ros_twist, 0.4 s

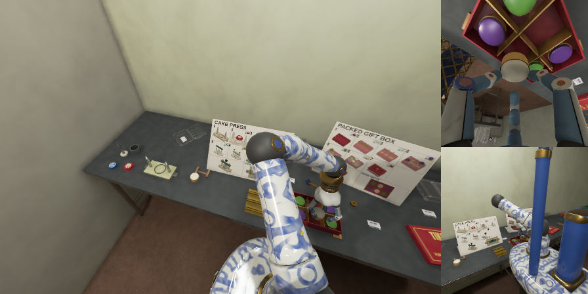R 405 -155 107, -26 -24 -94, 29 -94 16, 44, tips 0 -32 147, 28 18 148, -21 12 145. Base. Camera 16 175 812, 65 21 -73, 31 -95 0

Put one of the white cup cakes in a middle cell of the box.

twist: {linear: {x: 0.002, y: -0.020, z: -0.030}, angular: {x: -0.02, y: -0.02, z: -0.01}}
gripper: {position: 0.029}
thumb: {thumb_x: 0.000, thumb_y: 0.000, thumb_z: 0.000}
index: {index_x: 0.000, index_y: 0.000, index_z: 0.000}
middle: {middle_x: 0.000, middle_y: 0.000, middle_z: 0.000}
cmd_vel: {linear: {x: 0.000, y: 0.000}, angular: {z: 0.000}}
